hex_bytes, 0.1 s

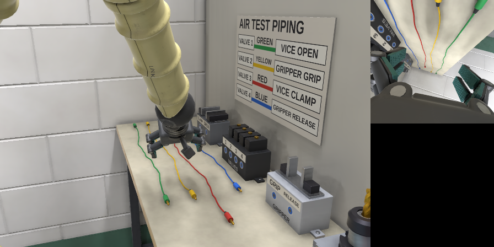R -32 357 870, -3 69 72, -99 9 -13, 112. Base. Camera 479, 0 32 95, 100 1 0

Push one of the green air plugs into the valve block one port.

82A80C7E27EE830806002800800800
